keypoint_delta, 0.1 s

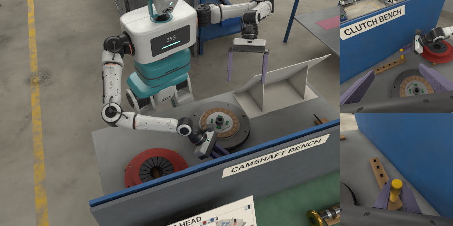R 201 1092 656, 73 61 -31, -40 1 -92, 26. L 276 858 917, -11 67 -73, -99 0 15, 128. Base. Camera 1203, -4 75 66, 100 5 0

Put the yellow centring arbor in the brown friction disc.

R499469522490504491514503538 L500500500 B500500500
